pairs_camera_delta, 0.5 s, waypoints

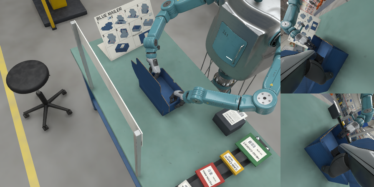R 66 -99 1394, -32 62 72, 53 74 -41, 4, tips 16 38 123, 21 57 123, 4 57 124. L 198 68 1277, -27 69 67, 44 71 -56, 3, tips 16 -37 123, 21 -56 125, 3 -54 124. Base. Camera 1135, 0 -56 -83

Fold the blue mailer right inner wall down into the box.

R: position x=+0 y=+0 z=+0 rotation rx=-0.1 ry=+0.0 rz=-0.1 grip=-4 thumb thumb_x=+1 thumb_y=+8 thumb_z=-3 index index_x=+0 index_y=-4 index_z=-1 middle middle_x=+1 middle_y=-3 middle_z=-2 | L: position x=+0 y=+0 z=+1 rotation rx=-0.2 ry=+0.2 rz=+0.0 grip=-3 thumb thumb_x=-1 thumb_y=-29 thumb_z=-15 index index_x=-2 index_y=+18 index_z=-8 middle middle_x=+1 middle_y=+10 middle_z=-5 | base forward=+1 left=+0 turn_left=+0.0
